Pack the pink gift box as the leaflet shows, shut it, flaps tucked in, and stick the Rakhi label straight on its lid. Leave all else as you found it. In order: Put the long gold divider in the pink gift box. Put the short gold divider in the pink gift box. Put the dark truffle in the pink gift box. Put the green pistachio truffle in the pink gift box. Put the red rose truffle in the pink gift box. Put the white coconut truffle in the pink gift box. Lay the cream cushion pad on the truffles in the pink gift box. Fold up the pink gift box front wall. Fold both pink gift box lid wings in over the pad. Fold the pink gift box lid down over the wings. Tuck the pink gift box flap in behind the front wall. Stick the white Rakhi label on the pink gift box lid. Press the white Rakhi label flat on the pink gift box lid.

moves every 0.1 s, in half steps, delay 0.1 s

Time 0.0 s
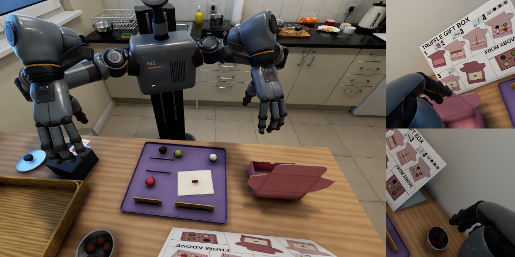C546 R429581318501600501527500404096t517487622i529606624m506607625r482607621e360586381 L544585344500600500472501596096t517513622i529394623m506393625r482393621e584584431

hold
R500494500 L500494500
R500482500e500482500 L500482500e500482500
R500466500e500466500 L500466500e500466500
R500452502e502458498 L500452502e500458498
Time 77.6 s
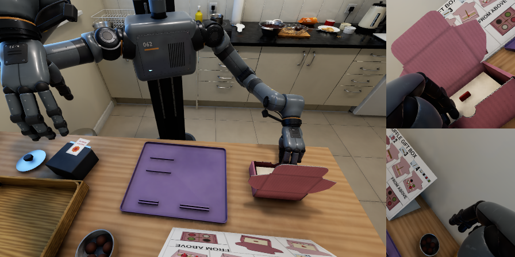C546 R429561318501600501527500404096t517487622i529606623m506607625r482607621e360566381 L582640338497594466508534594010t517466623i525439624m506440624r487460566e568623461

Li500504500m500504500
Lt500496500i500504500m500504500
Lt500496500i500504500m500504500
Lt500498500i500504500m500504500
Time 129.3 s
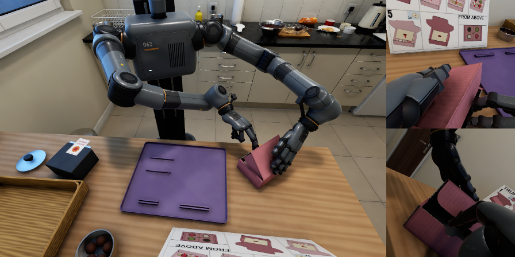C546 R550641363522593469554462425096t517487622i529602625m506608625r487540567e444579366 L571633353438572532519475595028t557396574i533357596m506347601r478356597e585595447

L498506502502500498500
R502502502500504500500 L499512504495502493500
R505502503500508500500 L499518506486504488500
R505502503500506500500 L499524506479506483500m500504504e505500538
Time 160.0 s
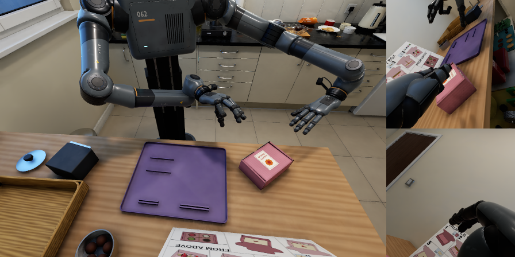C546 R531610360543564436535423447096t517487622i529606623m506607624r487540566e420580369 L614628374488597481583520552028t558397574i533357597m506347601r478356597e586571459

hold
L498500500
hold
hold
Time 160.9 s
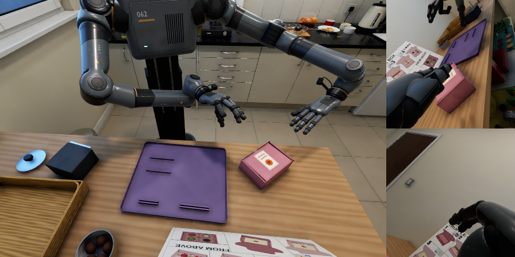C546 R531610360543564436535423447096t517487622i529606623m506607624r487540566e420580369 L614628374488597481583520552028t558397574i533357597m506347601r478356597e586571458

hold
hold
hold
hold
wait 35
done
